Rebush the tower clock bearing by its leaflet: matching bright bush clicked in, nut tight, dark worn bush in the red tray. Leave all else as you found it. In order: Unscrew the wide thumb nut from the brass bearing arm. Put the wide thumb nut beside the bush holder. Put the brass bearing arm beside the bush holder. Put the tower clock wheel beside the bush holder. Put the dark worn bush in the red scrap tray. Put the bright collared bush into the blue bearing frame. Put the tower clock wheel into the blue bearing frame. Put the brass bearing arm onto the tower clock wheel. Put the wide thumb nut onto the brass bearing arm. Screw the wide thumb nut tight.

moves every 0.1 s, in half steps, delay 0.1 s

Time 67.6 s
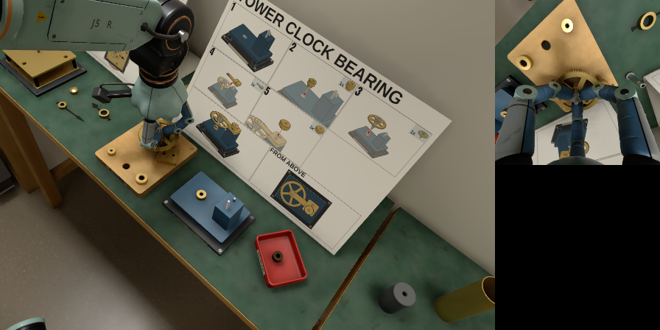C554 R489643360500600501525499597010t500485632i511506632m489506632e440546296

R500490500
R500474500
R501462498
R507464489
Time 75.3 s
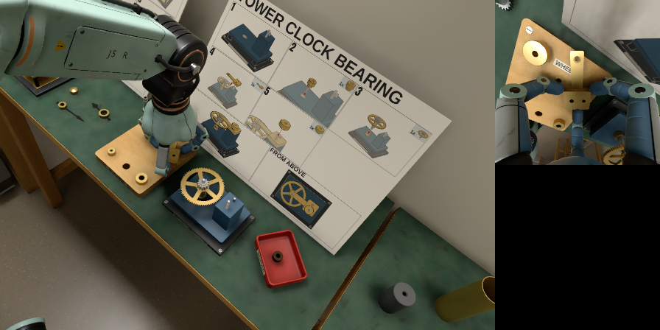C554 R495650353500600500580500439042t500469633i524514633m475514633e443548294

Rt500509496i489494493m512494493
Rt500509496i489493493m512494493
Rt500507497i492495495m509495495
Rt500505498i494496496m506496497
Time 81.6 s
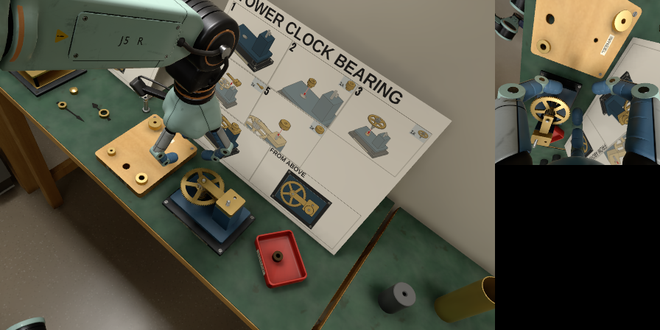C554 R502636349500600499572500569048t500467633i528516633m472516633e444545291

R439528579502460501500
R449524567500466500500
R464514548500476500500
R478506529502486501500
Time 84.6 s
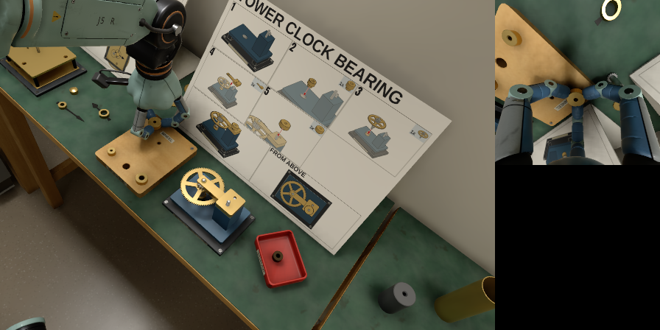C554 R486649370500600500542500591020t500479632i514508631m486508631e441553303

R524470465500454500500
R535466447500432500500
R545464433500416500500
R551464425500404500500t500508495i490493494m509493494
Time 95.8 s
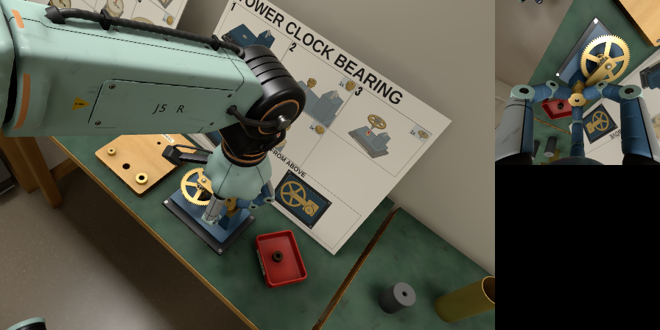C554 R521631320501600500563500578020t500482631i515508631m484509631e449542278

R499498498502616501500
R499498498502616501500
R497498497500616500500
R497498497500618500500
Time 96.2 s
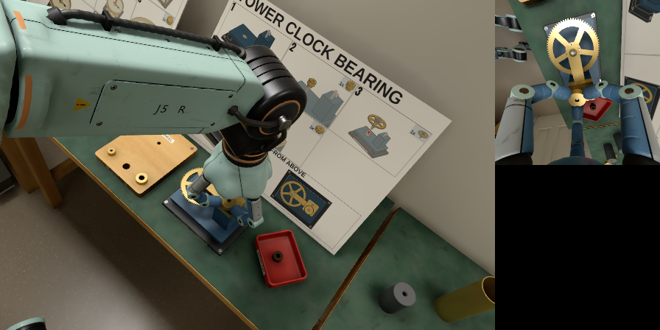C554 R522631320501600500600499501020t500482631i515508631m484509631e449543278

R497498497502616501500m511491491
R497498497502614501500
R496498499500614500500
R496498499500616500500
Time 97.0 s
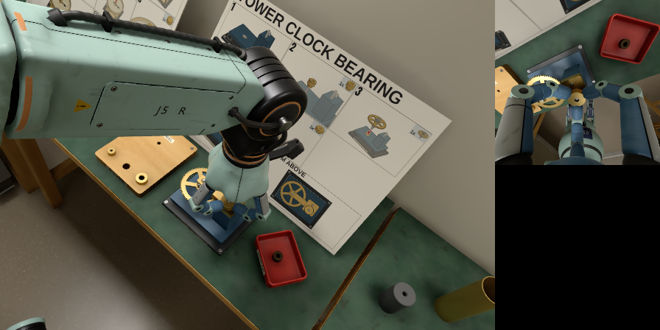C554 R522632319500600500483500401020t500481631i515508631m485508631e449543278

R498498501500598500500
R498498501500574500500
R498498501500540500500
Ri487495491m511491492
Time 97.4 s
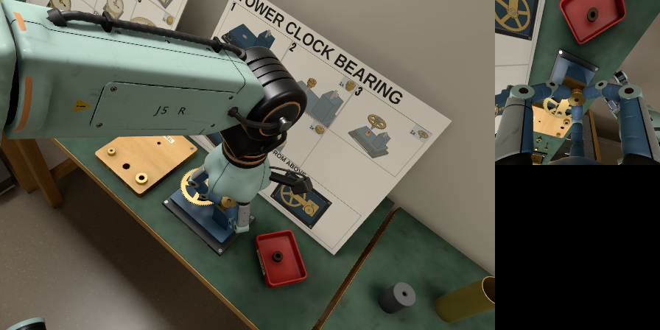C554 R521632319500600500427500432020t500481631i515508631m484508631e449543278

hold
hold
R500498500501496498500t500504498i493497496m506496497
R499498502501490498500t500501500i500499500m501500500
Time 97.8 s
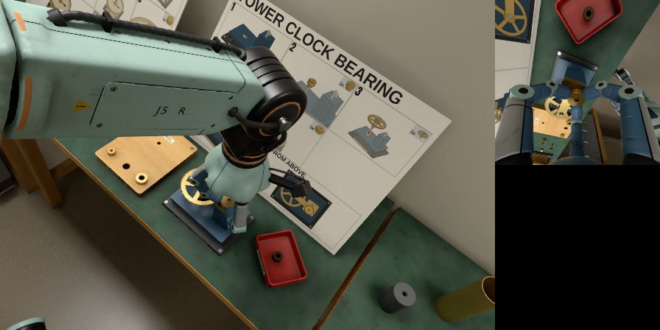C554 R521632319500600500426500433020t500481631i515508631m484508631e449543278

R498498501500466500500t500498500i502501500m499501500
R499500502500440500500t500497499i503501499m497502499
R500500500500412500500i502501499m498501499
R500500500498392499500
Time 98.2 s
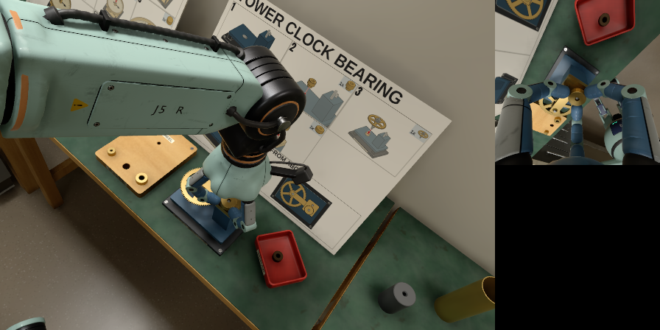C554 R521631319501600500451501413026t500478631i518510631m482509631e448542278

R500500500498386499500
R500500500500386500500i501501500
R500500500500384500500
R500500500500384500500
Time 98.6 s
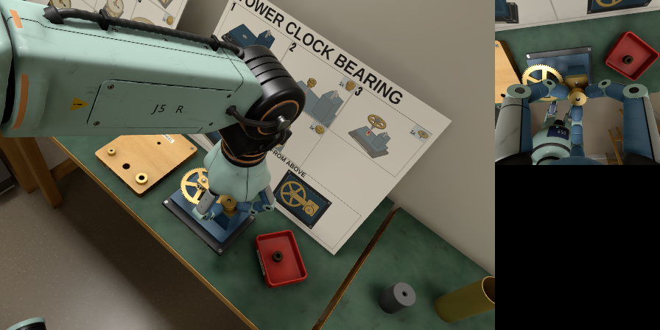C554 R521631319501600500535500406027t500477631i519510631m481510631e448542278

R500500500500384500500
R501500498498384499500t500500501i501501501m499501501
R500500500498384499500m499502501
R500500500499384502500t500499501
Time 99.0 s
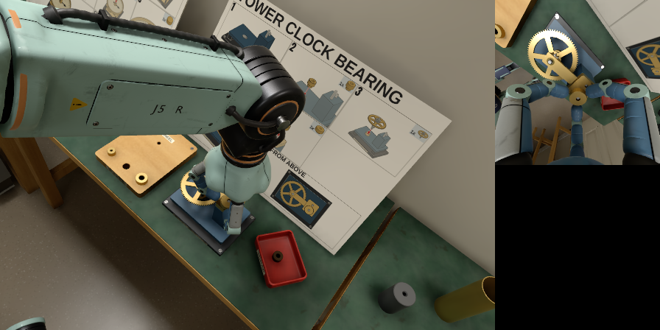C554 R521631319501600500594499466028t500477631i520511632m481510631e448542278

R500500500499384502500m499501501
R500500500500384500500
R500500500500384500500t500500501
R500500500500382500500
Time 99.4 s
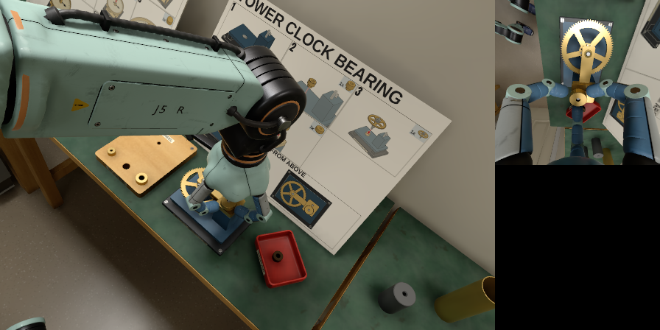C554 R521631319500600500586500551030t500476632i520511632m480511632e449542278

R500500500500384500500
R500500500498384499500
R500500500498382499500
R500500500500382500500
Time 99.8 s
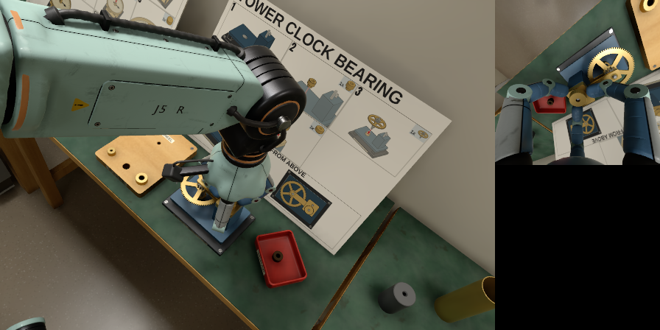C554 R521631319501600500514500599030t500477633i520511632m480511633e449543278

R500500500500386500500
R500500500500384500500
R500500500500382500500
R500500500500386500500
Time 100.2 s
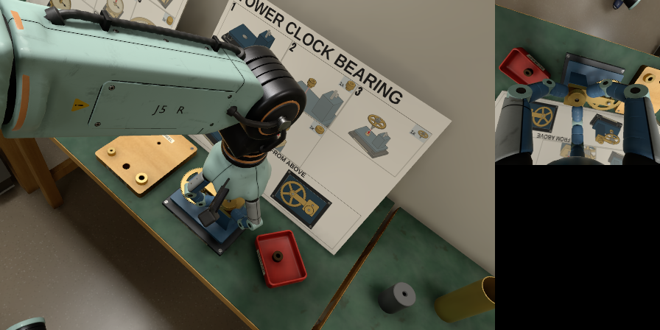C554 R521631319500600500434500575030t500477633i520511632m480511633e449543278

R500500500500404500500
R500500500500428500500
R500500500501458498500
hold
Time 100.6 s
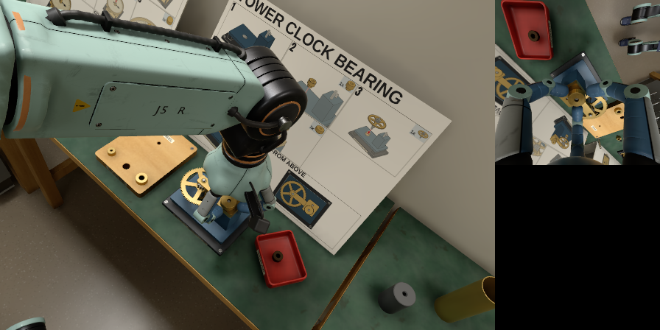C554 R521631319500600500402500520030t500477633i520511632m480511633e449543278

R498500499500498500500
R500500500
hold
Rt500505500i496498501m504498500
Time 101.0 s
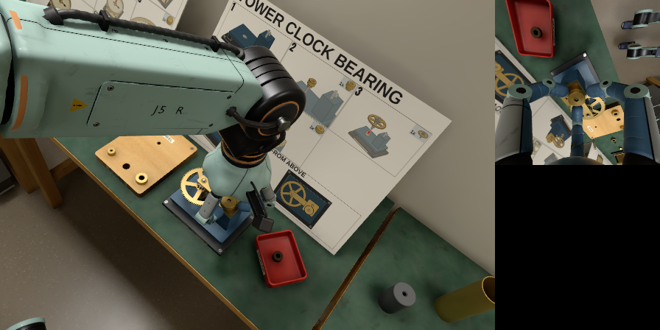C554 R521631319501600500401501517030t500477633i520511632m480511633e449542278

R500500500500504500500
R500500500500506500500t500505500i496498500m504498500
R500500500500506500500t500499500i495497500m501500500
R498500499500510500500i498499500
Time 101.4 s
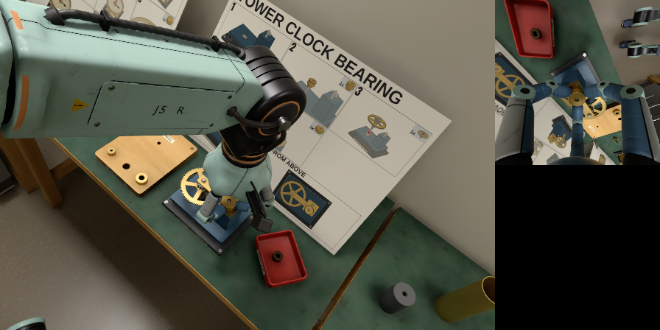C554 R521631319501600500402501520023t500481633i517510633m483510633e449542278

R498500499500532500500t500504497i495497496m506496496
R500502500500560500500t500509495i491495493m511493493
R500502500500586500500t500509495i490495493m511493493
R500500500500606500500i490495493m511493492
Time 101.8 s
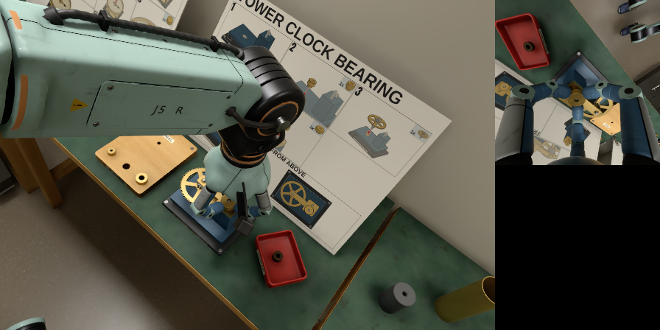C554 R521632319501600500413501550020t500481632i515508632m484510632e448542278

R500498500500616500500t500509495i489494493m511492492
R501498498500616500500t500510494i488493491m513491490
R501500498502616501500
R501498498502616501500m512490491
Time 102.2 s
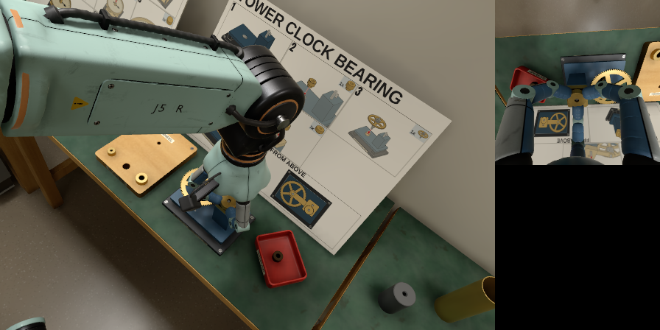C554 R521632319501600500482501598019t500482632i515508632m485510632e448542278

R501498498500614500500t500509495
R499498498500616500500
R499498498502614501500
R499498498502618501500
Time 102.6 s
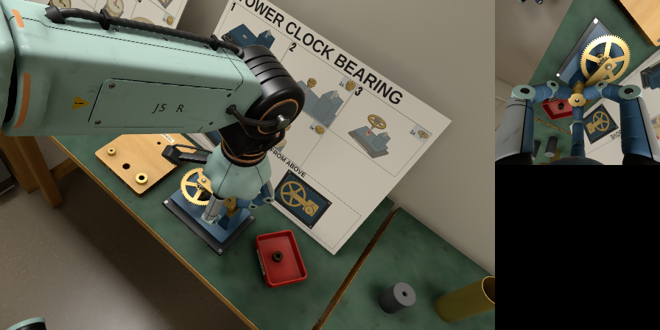C554 R521632320501600500563500578019t500482632i515508632m485510632e449543278

R499498498500618500500
R499498498500616500500
R499498498502616501500
R499498498502616501500
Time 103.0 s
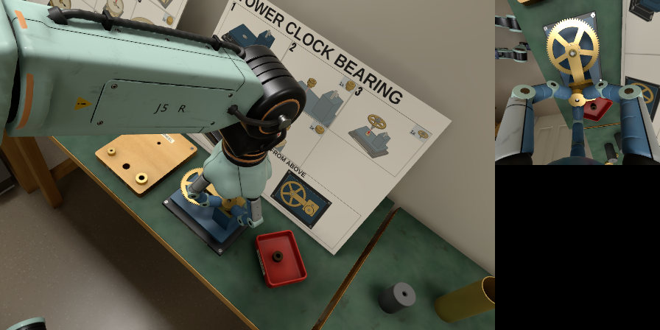C554 R522632320500600499600500501019t500482632i515508632m485510632e449543278

R497498497500616500500
R497498497500616500500
R496498499501616498500
R498498499501616498500i486494491m511489491
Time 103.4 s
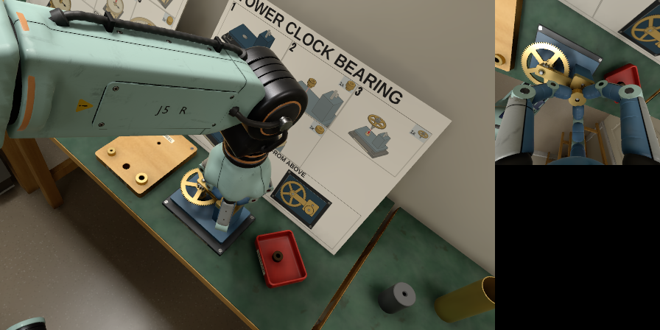C554 R522632319500600500565500424019t500482632i515508632m486510632e449543278

R498498499500616500500
R498498499500616500500
R498498499501616498500
R498498499501612498500
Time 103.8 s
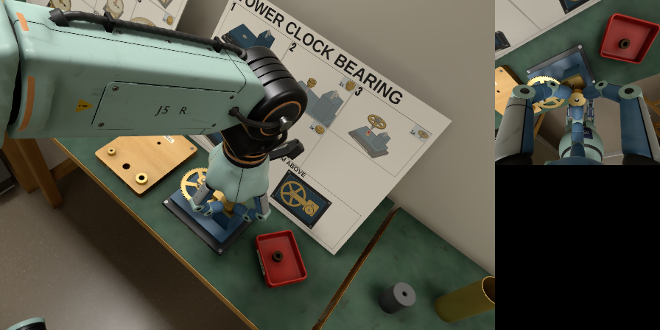C554 R522632319500600499482500402019t500482632i515508632m485509632e449543278

R498498499502594501500
R498500501500574500500
R498498501500542500500
hold
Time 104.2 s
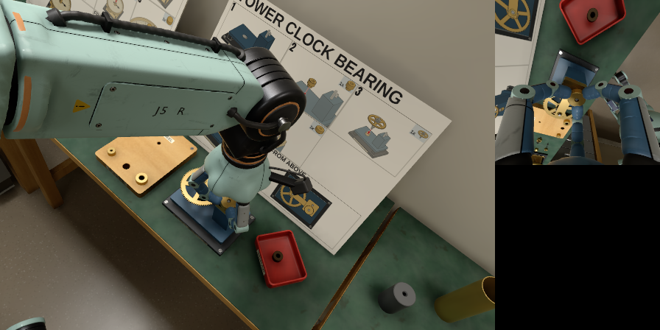C554 R521632319501600500427500432019t500481632i515508632m485509632e449543278

hold
R498500501500496500500t500507496i490495494m509492494
R498500501500490500500t500503498i496498498m503497498
R498498501500466500500t500499500i501500500m499500500
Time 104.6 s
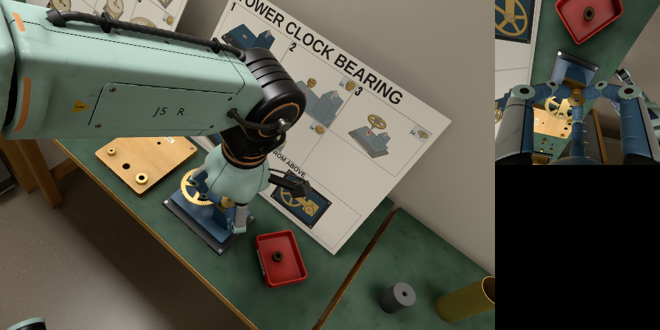C554 R521632319500600500426500433020t500481632i515508632m484509632e449543278

R499500502498440499500t500497500i503502500m498502500
R499500502498412499500t500496500i503502500m497502500
R500500500500390500500
R500500500500384500500t500499500
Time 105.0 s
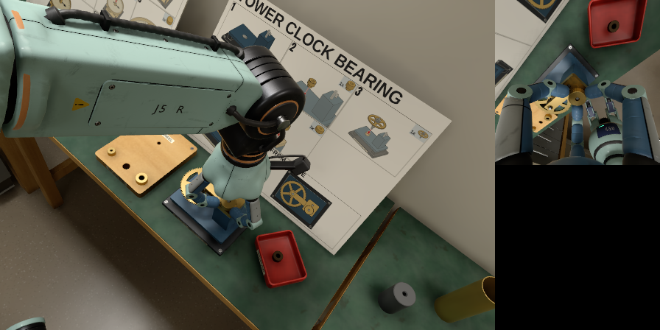C554 R521632319501600500469500405027t500477633i518511632m482510632e449543278

R500500500500384500500
R500500500500384500500i501500500
R500500500500382500500
R500500500500382500500
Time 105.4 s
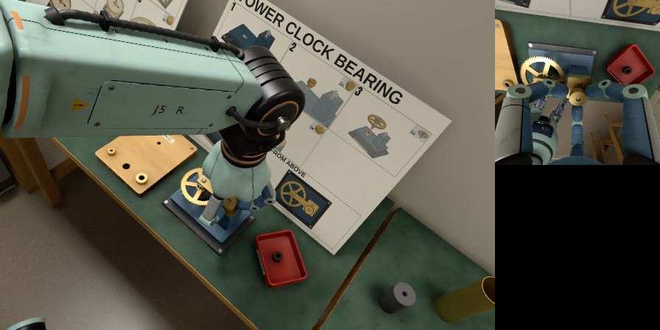C554 R521632319501600500554500416029t500477633i519511632m481511632e449542278

R500500500500382500500
R500500500498384499500i501501500m499501500
R500500500498384499500
R500500500500382500500
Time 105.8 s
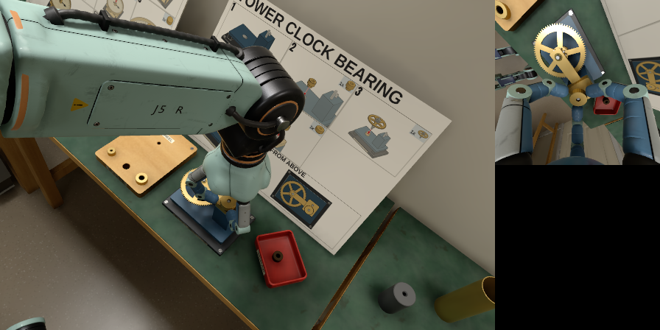C554 R521632319501600500599499488029t500477633i519511632m480511632e449542278

R501500498500382500500
R501500498500382500500
R500500500498384499500
R499500502498384499500
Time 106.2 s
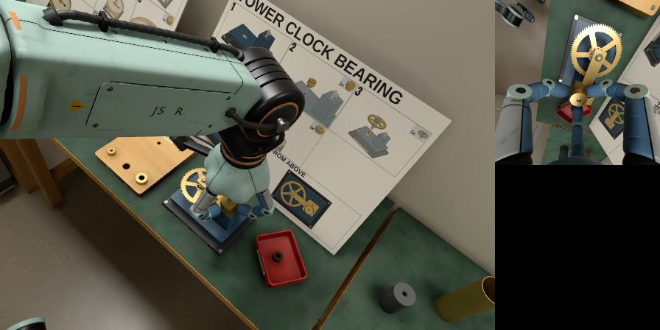C554 R521632319501600500572499569030t500477633i520512632m480512632e448542278

R499500502499382502500
R500500500499384502500
R501500498500384500500
R500500500501382498500
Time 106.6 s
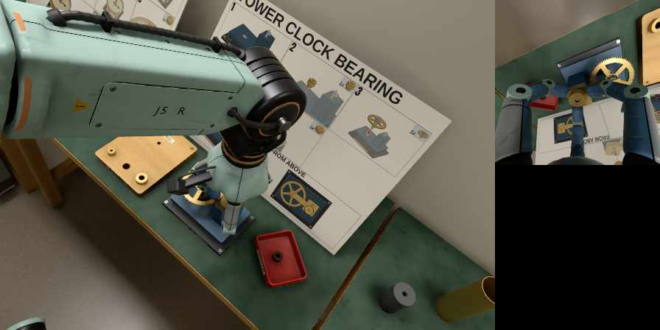C554 R521632319500600500491500600030t500477633i520512632m480512632e449543278

R500500500498384499500
R500500500498384499500
R500500500500384500500
R500500500500382500500
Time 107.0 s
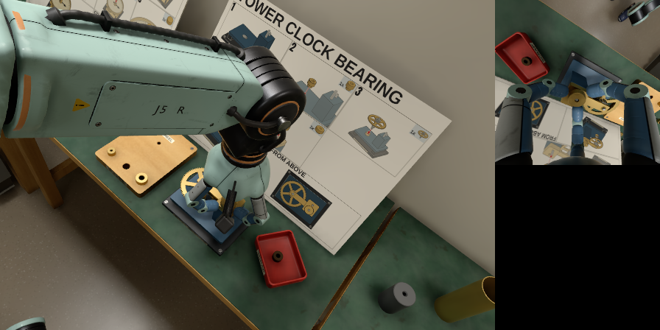C554 R521632319500600500418501557030t500477633i520512632m480512632e449543278

R500500500500386500500
R500500500500402500500
R500500500500426500500
R500500500500458500500
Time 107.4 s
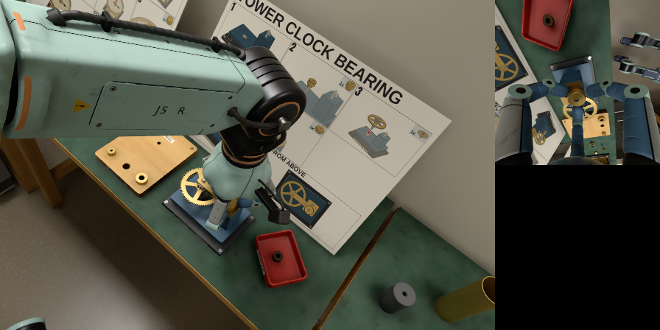C554 R521632319500600500401500483030t500477633i520512632m480512632e449543278

hold
hold
hold
R500500500501504498500t500505500i496498500m504498500
